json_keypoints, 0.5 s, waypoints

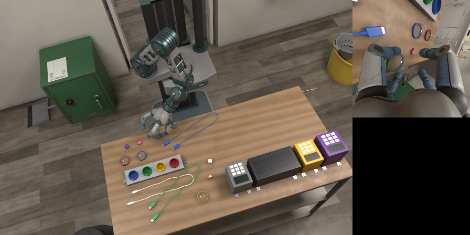R 358 -240 844, 19 -72 -67, -56 -64 53, 67, tips 0 -46 157, 40 0 157, 0 40 156, -47 0 158. Base. Camera 1169 -155 2186, -53 4 -84, 26 96 -12
{"arm": {"points": [334.9, -153.8, 923.7, 382.1, -212.0, 820.3, 333.5, -268.0, 866.7], "thumb": [0.0, -46.3, 157.3], "index": [40.1, 0.0, 156.5], "middle": [0.0, 40.1, 156.4], "ring": [-46.9, 0.0, 157.7]}, "base": [0.0, 0.0, 0.000]}

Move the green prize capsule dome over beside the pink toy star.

{"arm": {"points": [334.4, -158.2, 902.1, 382.8, -215.4, 798.2, 333.1, -273.1, 845.5], "thumb": [0.0, -42.6, 157.0], "index": [44.1, 0.0, 156.8], "middle": [0.0, 44.2, 156.9], "ring": [-43.2, -1.0, 156.8]}}
